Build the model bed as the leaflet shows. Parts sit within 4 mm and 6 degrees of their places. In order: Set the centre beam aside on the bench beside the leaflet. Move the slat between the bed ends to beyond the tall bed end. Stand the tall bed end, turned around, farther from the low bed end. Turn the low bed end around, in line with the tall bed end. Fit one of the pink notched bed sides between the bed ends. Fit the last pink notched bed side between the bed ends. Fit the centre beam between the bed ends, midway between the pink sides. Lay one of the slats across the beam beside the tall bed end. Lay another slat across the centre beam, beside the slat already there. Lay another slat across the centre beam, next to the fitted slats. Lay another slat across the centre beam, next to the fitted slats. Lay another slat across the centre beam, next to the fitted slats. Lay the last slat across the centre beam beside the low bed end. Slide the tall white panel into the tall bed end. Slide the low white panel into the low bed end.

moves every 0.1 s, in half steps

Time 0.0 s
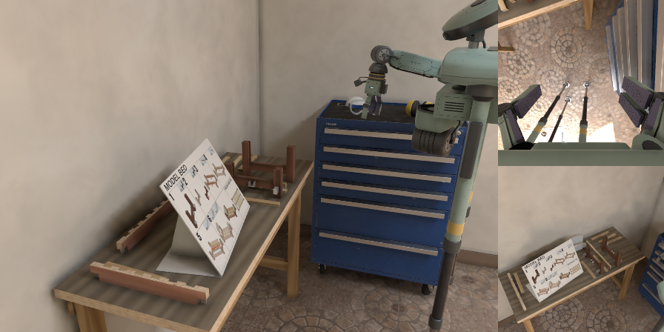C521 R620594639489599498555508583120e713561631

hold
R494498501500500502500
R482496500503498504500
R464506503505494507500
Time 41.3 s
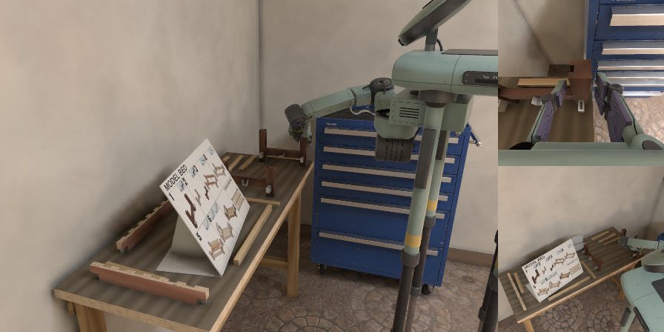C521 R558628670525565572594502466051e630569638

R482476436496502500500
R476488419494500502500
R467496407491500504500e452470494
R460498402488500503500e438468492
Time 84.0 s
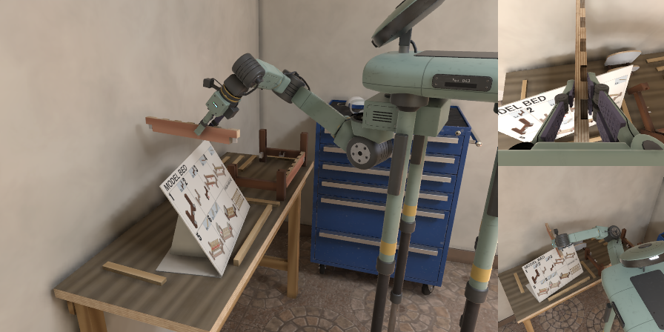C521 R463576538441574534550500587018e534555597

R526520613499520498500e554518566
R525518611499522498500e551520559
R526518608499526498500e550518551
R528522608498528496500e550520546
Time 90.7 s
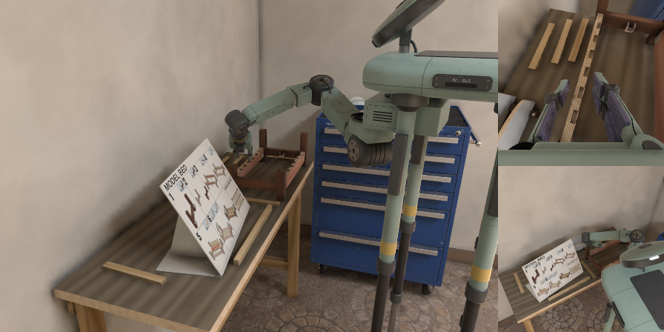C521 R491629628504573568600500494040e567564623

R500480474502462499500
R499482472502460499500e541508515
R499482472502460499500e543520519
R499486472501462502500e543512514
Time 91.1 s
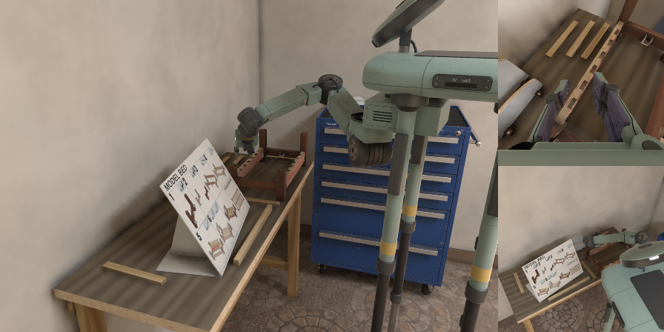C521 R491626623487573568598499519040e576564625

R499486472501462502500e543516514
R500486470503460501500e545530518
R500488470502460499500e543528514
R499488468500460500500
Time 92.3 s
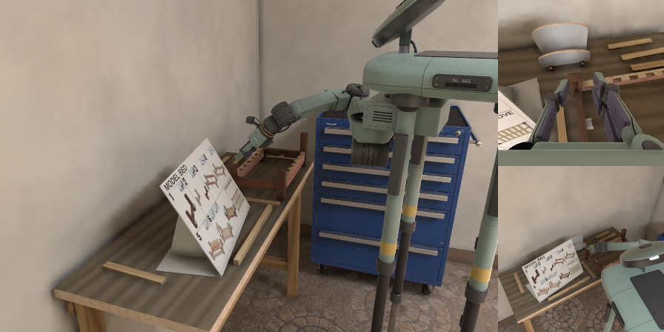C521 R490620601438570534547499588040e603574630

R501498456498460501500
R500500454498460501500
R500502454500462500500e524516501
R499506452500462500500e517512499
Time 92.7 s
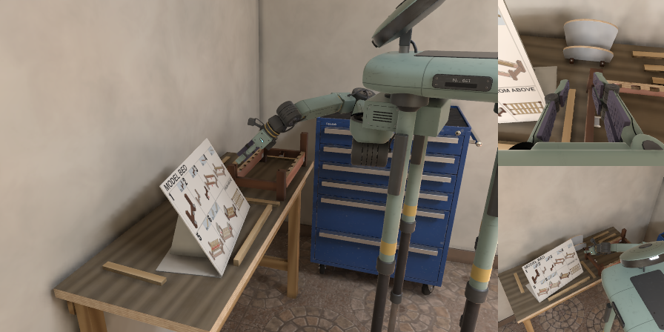C521 R490620592431570518524499597040e609578630

R500506448499460498500e512516502
R502508447499460498500e508522503
R502508447499460498500e503520503
R503512445499460498500e497518503
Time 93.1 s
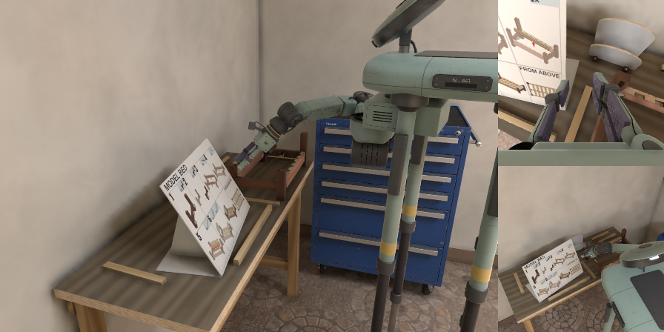C521 R490621582430571498496499600040e610581631

R502512438500460500500
R503514436500460500500
R505518435499460498500
R508520431499460498500
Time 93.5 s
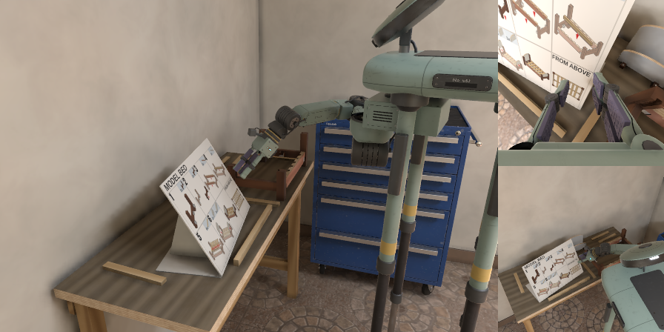C521 R491624568434572478468499595040e607585632

R509520429499462498500
R510524422499460498500
R513526418500460500500
R516526419500460500500
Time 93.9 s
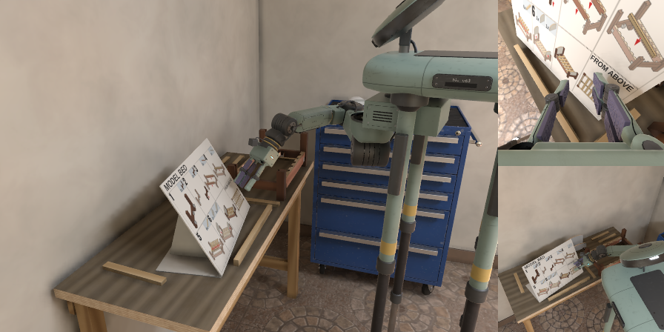C521 R494630550444572458440499580040e599590633

R518526419500460500500
R518524420499462498500
R517522423499460498500
R517516432500460500500
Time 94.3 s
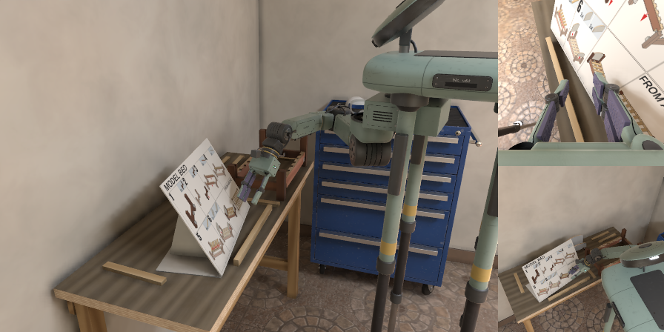C521 R497634534459572444420500559040e587595633

R515514439500462500500
R515514444502464499500
R513516449502466499500
R507518460500472500500
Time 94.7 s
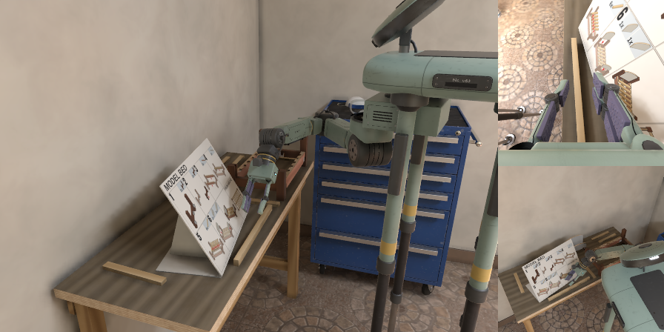C521 R500637523474573437407500537040e575599632

R504520472500482500500
R503514486500490500500
hold
hold
R498500501
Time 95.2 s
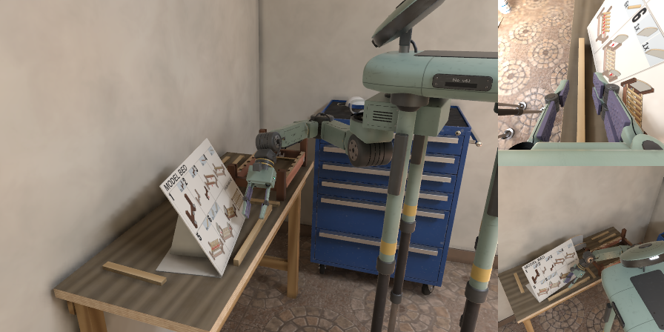C521 R501640520478573435405500531040e570602630

R497504499
R498520494
R496538491499502498500
R495548487
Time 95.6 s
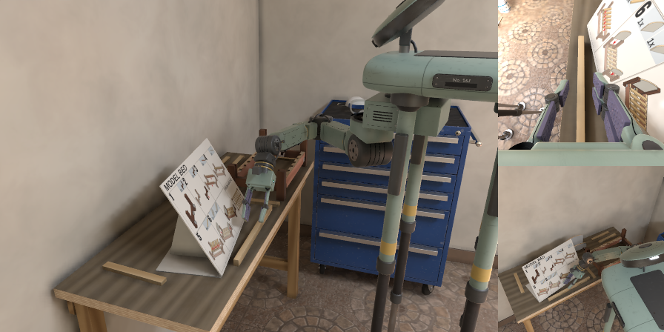C521 R500642520478573435405500531040e569603630

R495550487
R496544486
R497536488
R499522492
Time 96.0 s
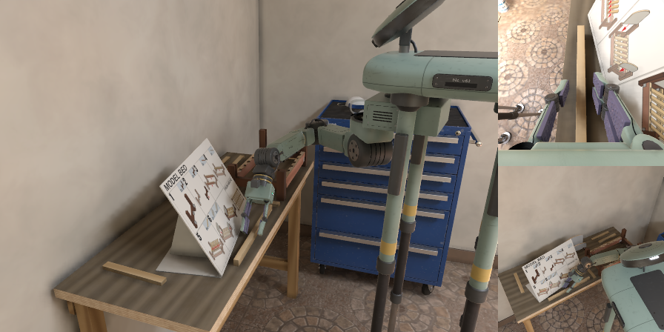C521 R499653516479573435405501532040e566607629

hold
hold
R499498503501500502460
hold
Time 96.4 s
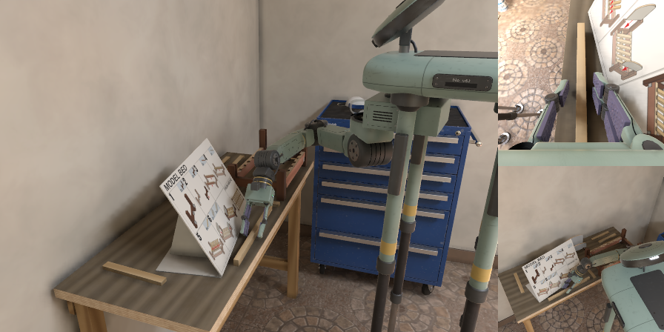C521 R499654516478573435405500532040e566608629

R500500500500500500500
hold
hold
hold
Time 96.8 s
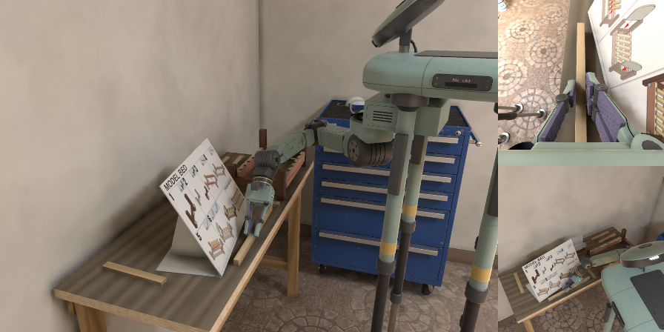C521 R499654516478573435405500532016e566608629

hold
hold
hold
hold
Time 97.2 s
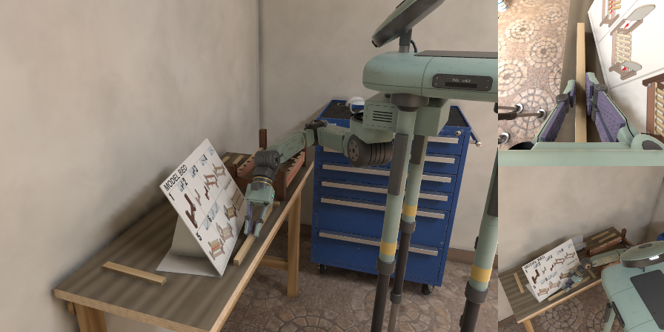C521 R499654516478573435405500532015e566608629

hold
hold
R499480503
R501458506500502500500
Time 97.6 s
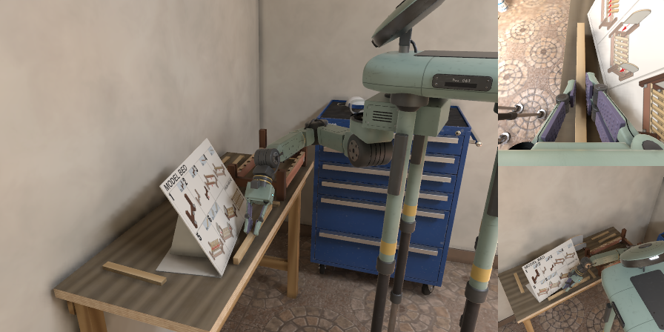C521 R499653516478573435405500532015e566607629

R503434518502510499500
R504418531502520499500
R504408546501528497500
R507408558501532497500
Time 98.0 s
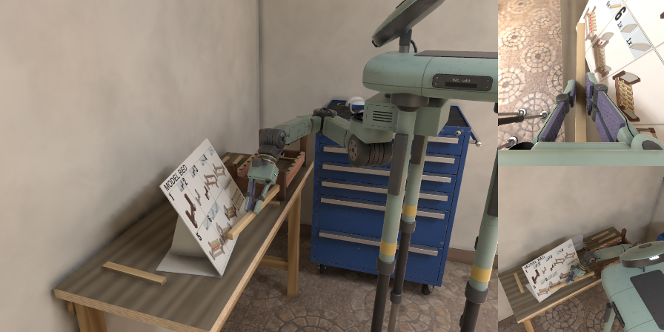C521 R500637522471574439410500544015e573597631

R508412564501536497500
R508418564500538496500
R507422567500538496500
R508428564500538496500
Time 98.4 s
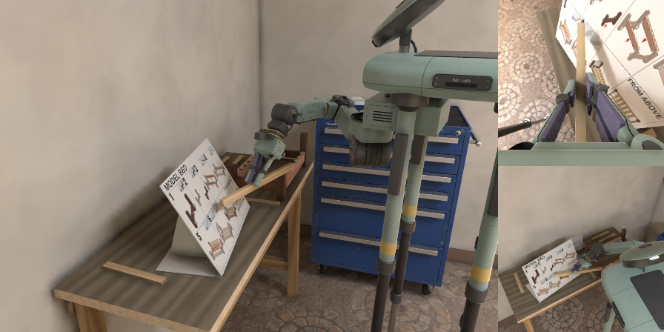C521 R502617538456575451427502569015e589585633

R509436563501538497500
R509440561499538498500
R511446561498538496500
R511450561498538496500
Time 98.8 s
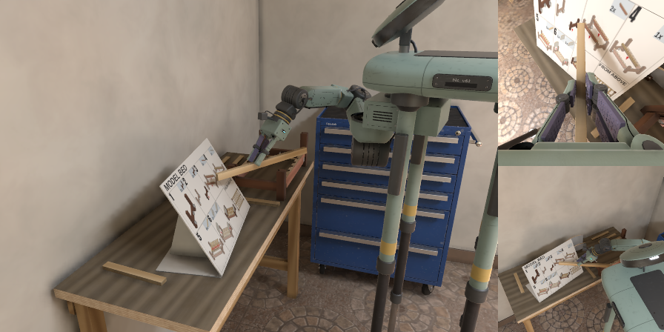C521 R504606549447576463446504584015e603576631

R510456559498538496500
R511460556498538496500
R512466558498538496500
R513470557497538499500
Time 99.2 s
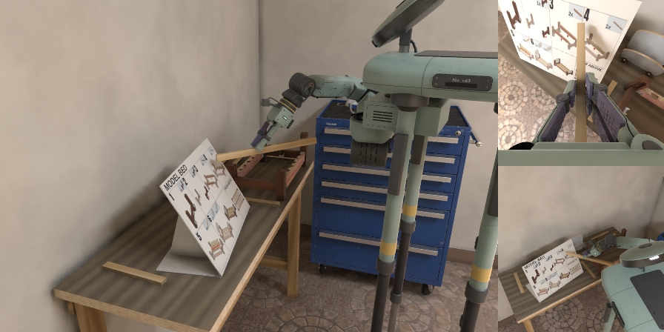C521 R506597563440577480475506597015e615568626

R513476555497538499500
R512480554497538499500
R513484551497538499500
R513488551497538499500
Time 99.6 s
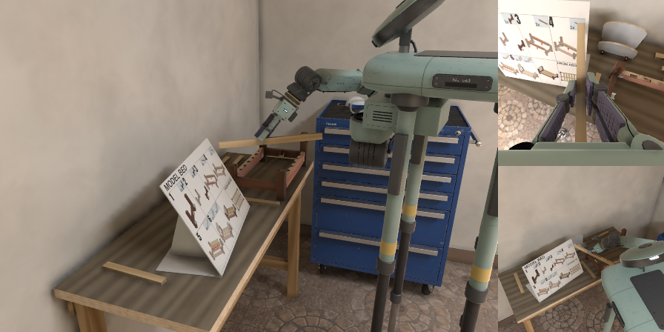C521 R509593574437577495503509600015e625563621

R513492551497538499500e526482480
R510496550497538499500e511500495
R510500550496538502500e510502493
R510502548496538502500e507502497
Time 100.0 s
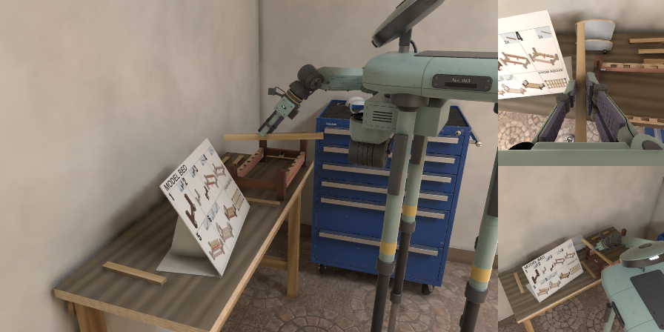C521 R511593585437577510529511595015e629561618

R510506548498538501500e500502500
R508508549499540503500e499496498
R507512547499540503500e493502505
R507514547499540503500e489498505
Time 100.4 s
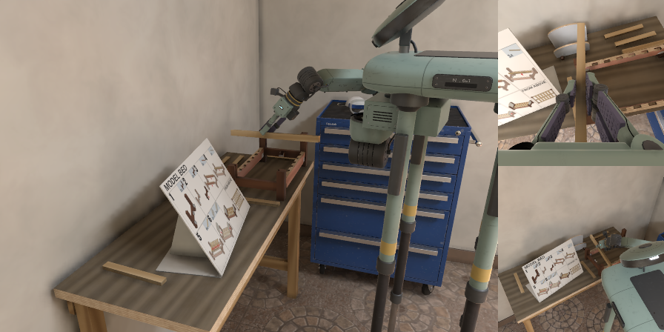C521 R513594595441576527555513583015e629562618

R507516547499538503500e489498505
R507518547499538503500e485506511
R507520547499538503500e484502509
R507522547499538503500e479506511
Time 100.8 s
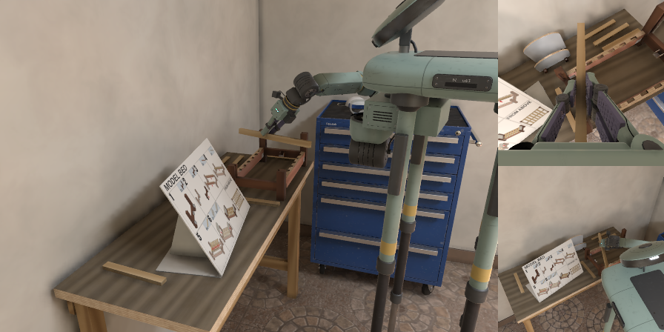C521 R514598603448576539573515567015e626563620

R508524549502538504500e476512515
R508526549502540504500e473508514
R508528549501538502500e470514517
R508528549501538502500e468516518
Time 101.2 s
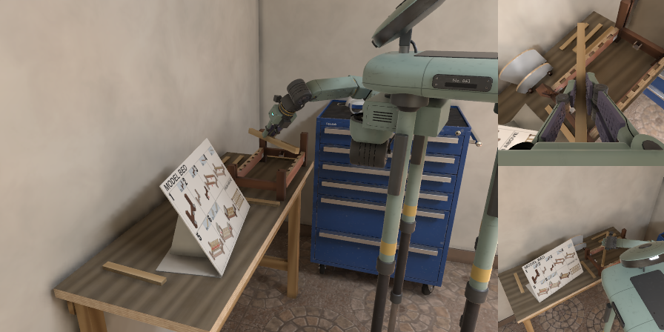C521 R516604615461574554589517541015e621565623

R508532549501538502500
R510534550501540502500
R512534549501538502500
R513536551501538502500
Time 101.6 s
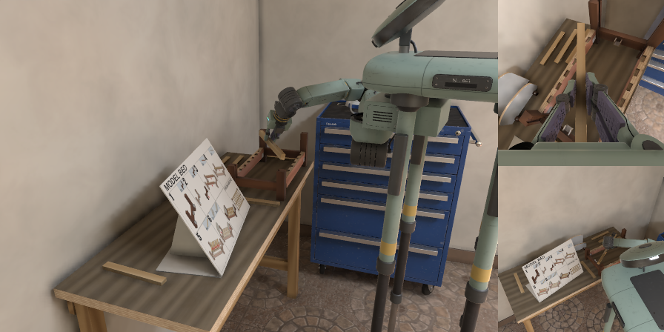C521 R518611626476574563597519515015e616565625

R511538552501538502500
R511540552501538502500
R514544553501538502500
R514548553503538501500
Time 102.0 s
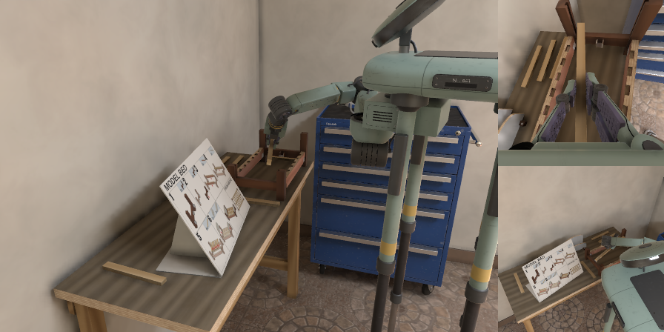C521 R521620637493573568597520488015e610566627

R512554549503536501500e467512510
R513558547501536502500e469510509
R510554535501526502500
R506544519501514502500
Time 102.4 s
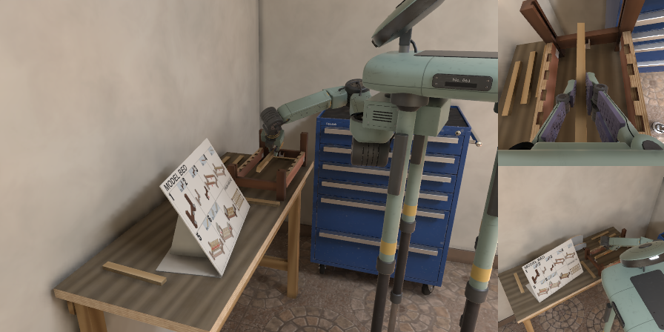C521 R523632645508572569592521467015e603569629

R501524508
R501508502500502500500
R499500498
R499500498
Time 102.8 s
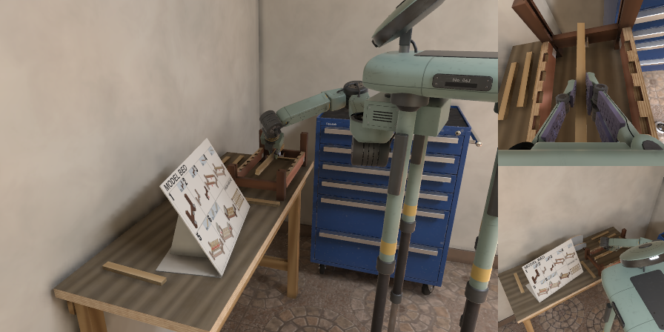C521 R523634646509572569592521466015e602571629

hold
R499508498
R498514496
R498514496498500501500
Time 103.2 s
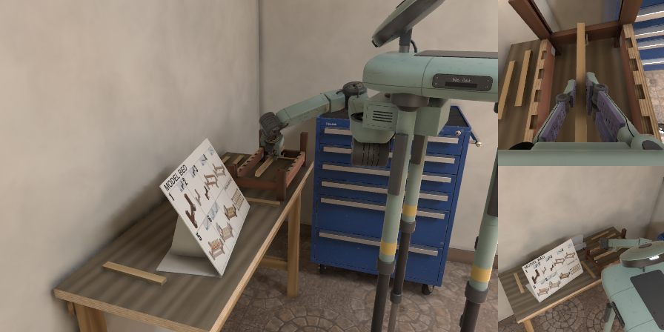C521 R523635646509572569592521466015e602572630

R500510500
R502506504
R502504506
R502508504502500499500
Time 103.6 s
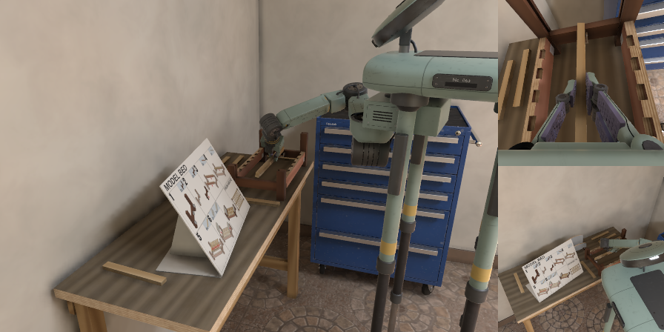C521 R523637646509572568591521466015e602572630

R500512500
R499512498
R501508497
R503506497501500497500
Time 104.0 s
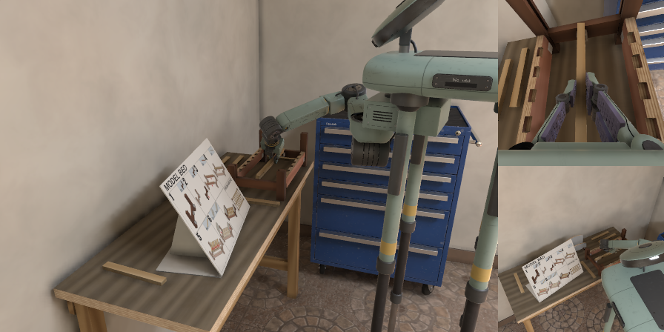C521 R523639646509572569592521466015e601573630

R504504498499500494500
R500504500495500487500
R498508501491500480500
R496512502491500478500
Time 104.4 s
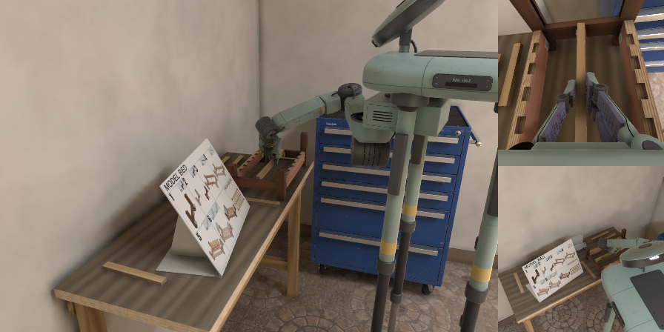C521 R523640646515573567593512466015e598573630

R494516502492500477500
R494514502495500483500
R497510499496500491500
hold
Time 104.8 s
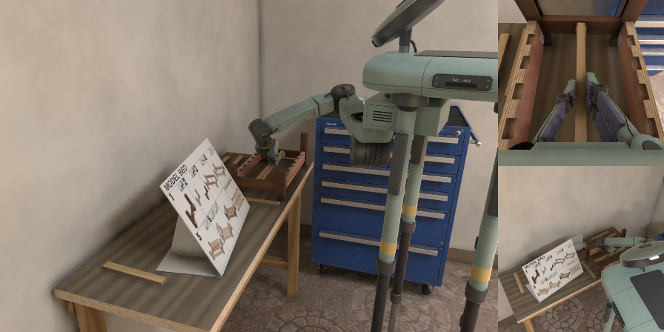C521 R522643646525573564594499465015e591574631

hold
R500502500
hold
R500502500500500500515
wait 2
